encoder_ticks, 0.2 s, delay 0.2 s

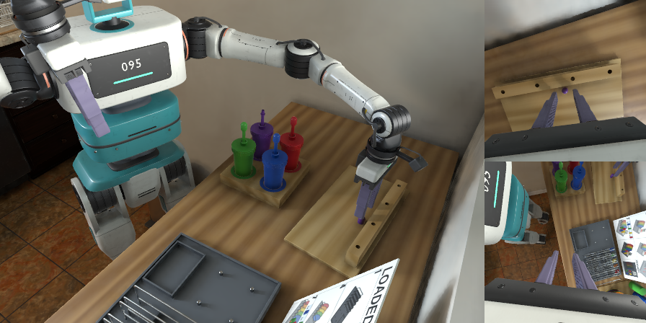R joints 137 44 -97 102 -46 99 -26, 359 -156 1228, 0 18 -98, 100 -1 0, 36. L joints 89 32 -98 42 -84 84 21, 620 365 913, 0 1 -100, 21 -98 -1, 40. Torso joints 383. Base. Camera 956 -281 1578, -63 47 -62, 60 80 1
3606,2551,948,3207,1522,3172,1748,36,3064,2416,932,2521,1088,3005,2290,40,383,0,0,2048

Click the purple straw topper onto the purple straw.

3606,2551,948,3207,1522,3172,1748,36,3042,2408,932,2502,1087,2986,2279,40,383,0,0,2048
